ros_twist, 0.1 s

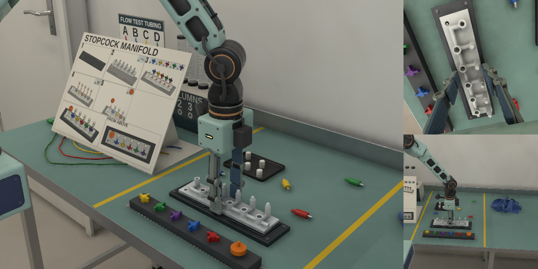R 438 -232 36, 4 1 -100, 100 0 4, 49. Base. Camera -179 -740 520, 67 62 -40, 68 -73 -1

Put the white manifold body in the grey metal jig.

twist: {linear: {x: -0.011, y: -0.026, z: -0.003}, angular: {x: 0.00, y: 0.00, z: 0.00}}
gripper: {position: 0.040}
cmd_vel: {linear: {x: 0.000, y: 0.000}, angular: {z: 0.00}}
